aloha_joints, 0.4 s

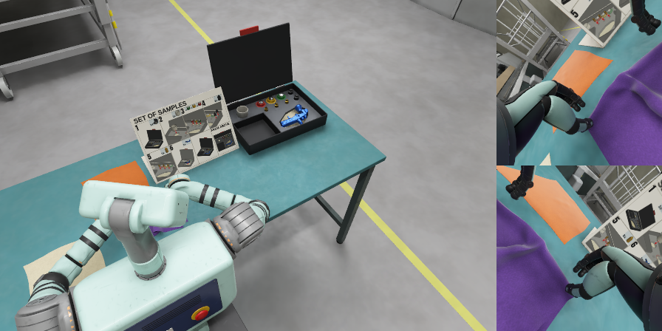R joints 26 34 -33 106 44 -90 69, 483 -180 38, 0 0 -100, 100 4 0, 24, tips 13 21 104, 18 57 105, 4 58 105. L joints 45 17 -53 90 40 -94 86, 495 3 39, 0 0 -100, -99 11 0, 24, tips 13 -21 104, 17 -57 105, 4 -58 105. Torso joints 320. Base. Camera -386 -8 1180, 57 -35 -75, -52 -85 0
[0.780, 0.296, -0.918, 1.577, 0.703, -1.642, 1.508, 0.30, 0.013, -0.021, 0.104, 0.017, -0.057, 0.105, 0.004, -0.058, 0.105, 0.448, 0.596, -0.576, 1.856, 0.764, -1.570, 1.213, 0.30, 0.013, 0.021, 0.104, 0.018, 0.057, 0.105, 0.004, 0.058, 0.105, 0.320, 0.000, 0.000, 0.000]

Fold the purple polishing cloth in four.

[0.784, 0.303, -0.963, 1.540, 0.675, -1.577, 1.518, 0.30, 0.013, -0.022, 0.104, 0.017, -0.057, 0.105, 0.004, -0.058, 0.105, 0.434, 0.584, -0.593, 1.824, 0.718, -1.521, 1.207, 0.30, 0.013, 0.021, 0.104, 0.018, 0.057, 0.105, 0.003, 0.058, 0.105, 0.320, 0.000, 0.000, 0.000]
